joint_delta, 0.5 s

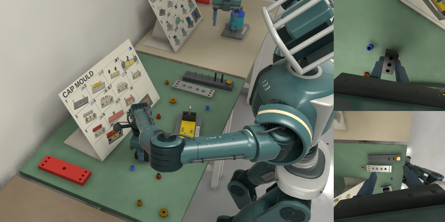R joints 131 72 -104 104 -71 111 -71, 380 -380 301, 0 0 -100, -97 -25 0, 70. L joints 99 40 -117 96 95 -68 59, 482 205 37, 0 -1 -100, 11 -99 1, 29. Torso joints 399. Base. Camera 61 967 1046, 29 -68 -68, -92 -40 1

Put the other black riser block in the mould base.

R499501499502499498500500 L602489536668549437708471 T502 B500500500
